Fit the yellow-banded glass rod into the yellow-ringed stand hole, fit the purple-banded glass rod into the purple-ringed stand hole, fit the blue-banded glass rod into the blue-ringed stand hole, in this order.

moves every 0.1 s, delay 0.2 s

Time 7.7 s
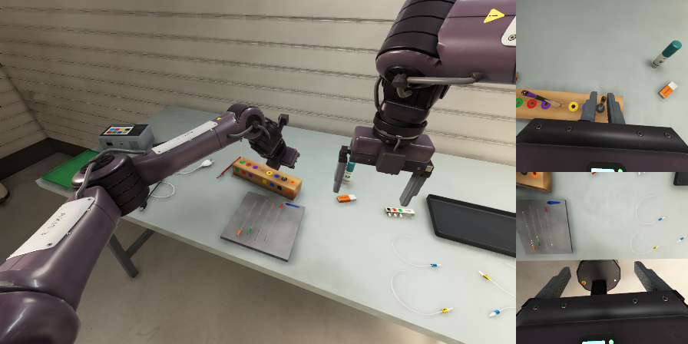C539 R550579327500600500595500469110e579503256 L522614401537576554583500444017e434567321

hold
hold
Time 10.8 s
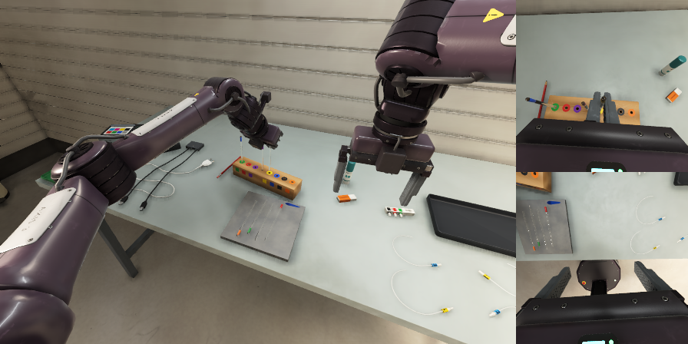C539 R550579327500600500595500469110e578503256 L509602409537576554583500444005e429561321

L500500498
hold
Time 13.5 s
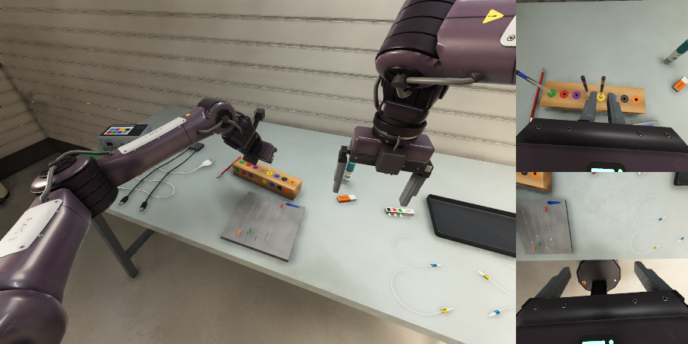C539 R550580327500600500595500469110e579503256 L505610402537575555583500444017e420566318

L488498508
L494499507
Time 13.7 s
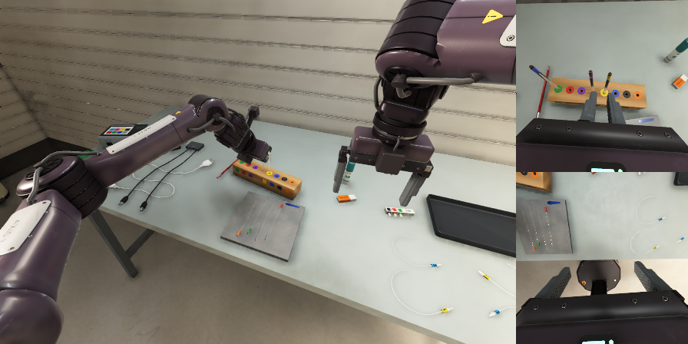C539 R550580327500600500595500469110e578503256 L500608401537575555583500444017e416566317

hold
hold
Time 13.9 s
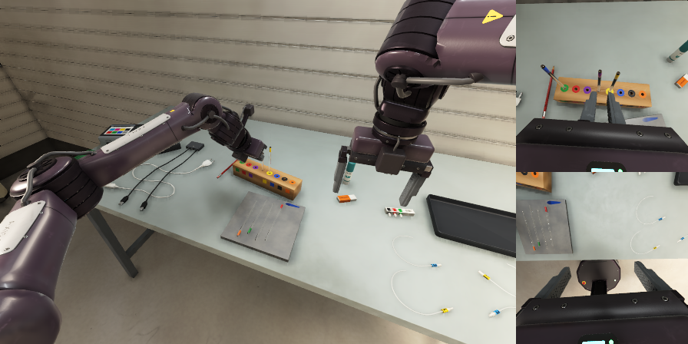C539 R550580328500600500595500469110e579503256 L497608403537575554583500444017e416566317

hold
hold
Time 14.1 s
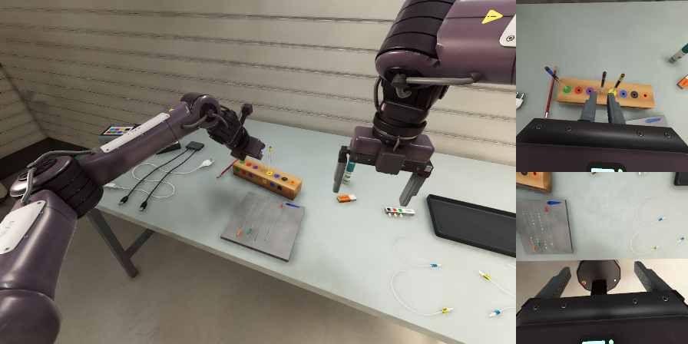C539 R550580327500600500595500469110e579503256 L497608404537575554583500444017e415565317

hold
L504503504
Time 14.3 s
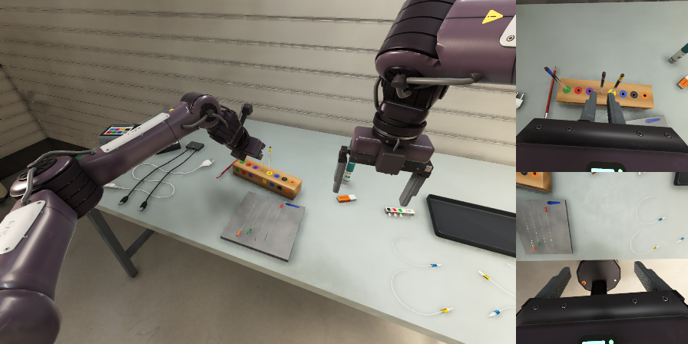C539 R550580327500600500595500469110e579503256 L497608404537575554583500444017e415565317

L508507510
L512511515
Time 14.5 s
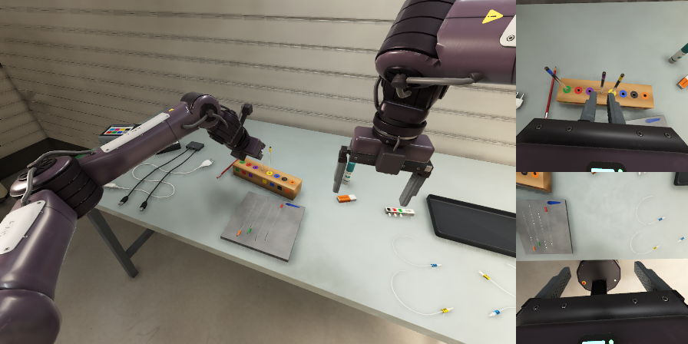C539 R550580327500600500595500469110e579503256 L497608404537575555583500444017e415565317

L514512518
L511509514
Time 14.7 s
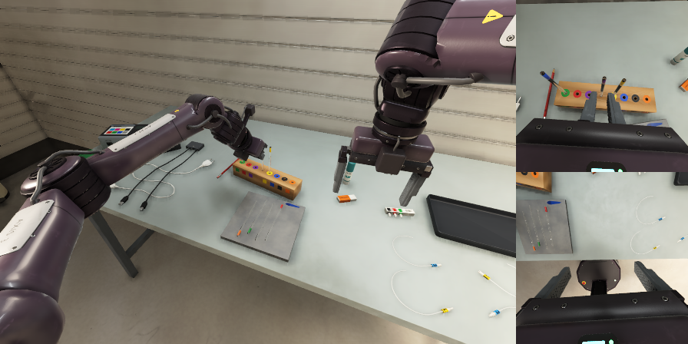C539 R550580328500600500595500469110e579503256 L499610407537575554583500444017e418566318

L507505508
L503501503
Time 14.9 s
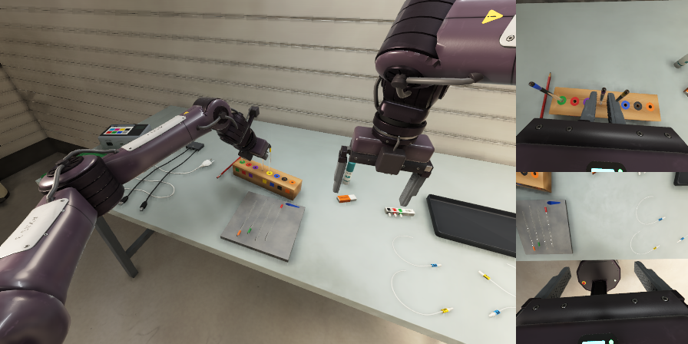C539 R550580327500600500595500469110e578503256 L502613411537575554583500444017e423566319

hold
hold
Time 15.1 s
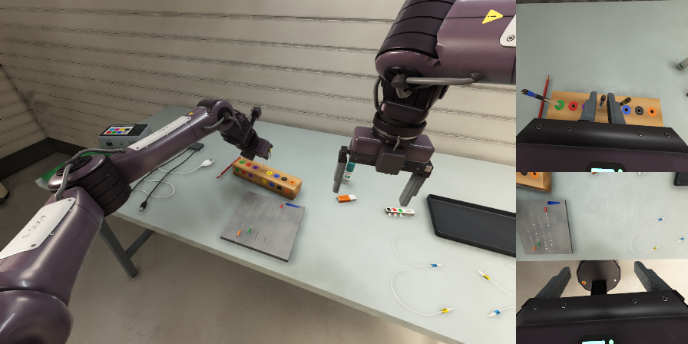C539 R550580327500600500595500469110e578503256 L503614413537575554583500444017e426567320

L500499499500500500489
hold
hold
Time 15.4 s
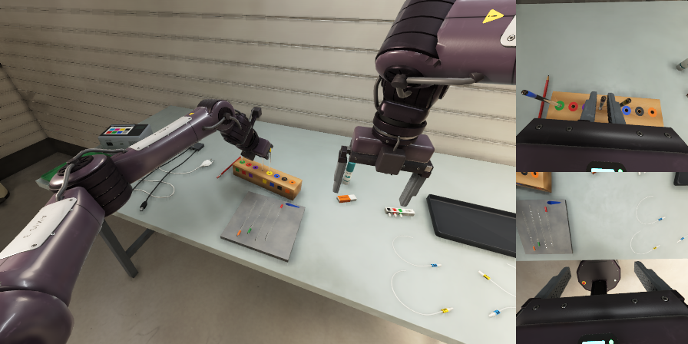C539 R550580327500600500595500469110e579503256 L503614413537575554583500444017e427567320

hold
hold
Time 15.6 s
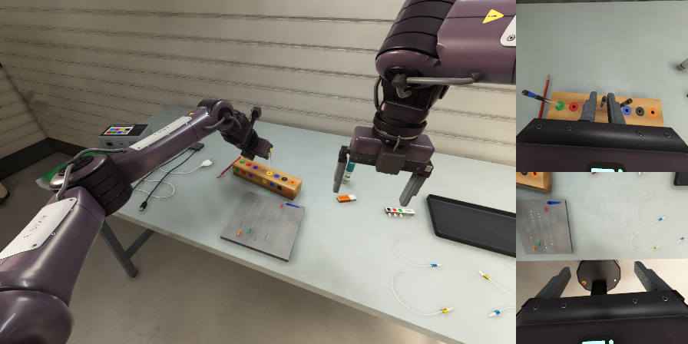C539 R550580327500600500595500469110e579503256 L503614413537575554583500444017e427567320

hold
L500499498500500500497
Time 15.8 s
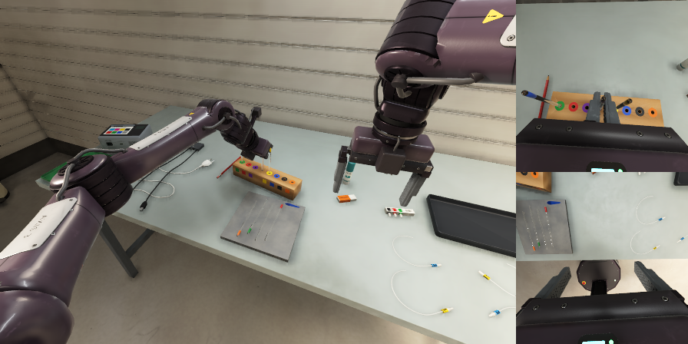C539 R550580327500600500595500469110e579503256 L503614413537575554583500444006e427567320

hold
hold
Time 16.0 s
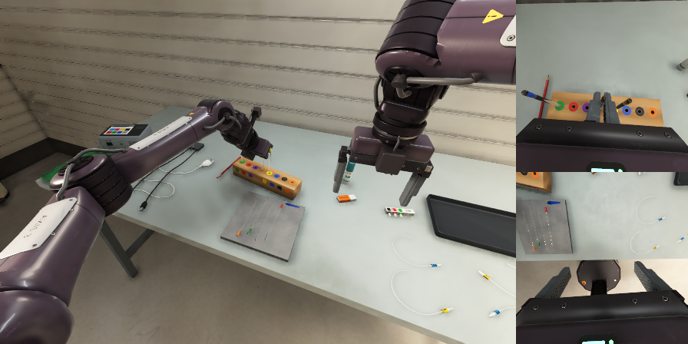C539 R550580327500600500595500469110e579503256 L503614413537575554583500444005e427567320

L501489498500500500507
L501478498
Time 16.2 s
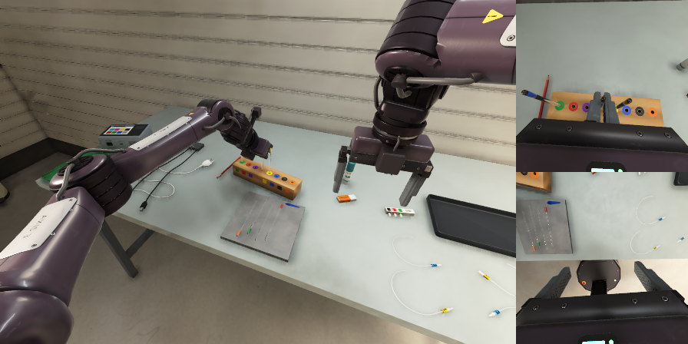C539 R550580327500600500595500469110e579503256 L503614413537575554583500444005e426567320

L501468499
L499466499e507481503
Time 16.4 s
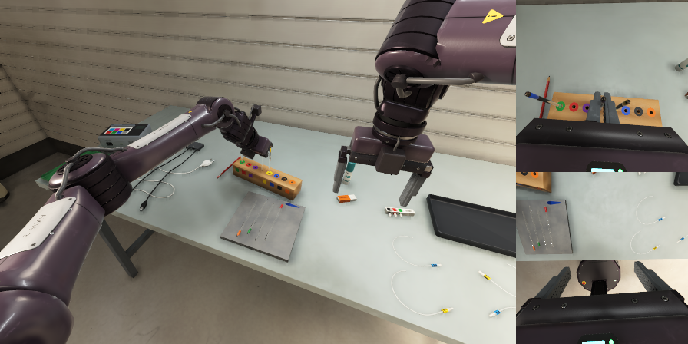C539 R550580327500600500595500469110e579503256 L503611413537575554583500444005e427566320

L492474503
L485486508
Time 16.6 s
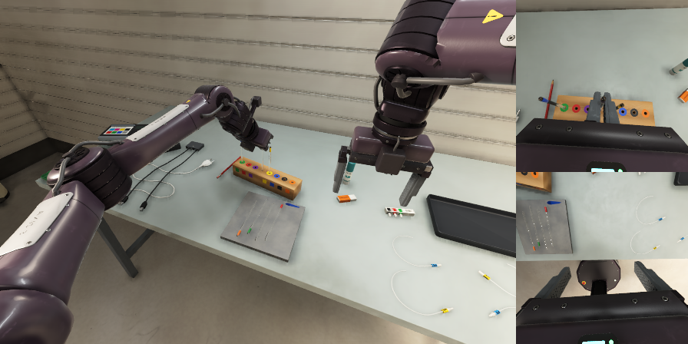C539 R550580327500600500595500469110e579503256 L503604413537575554583500444005e427563321

L486494508
L490498506
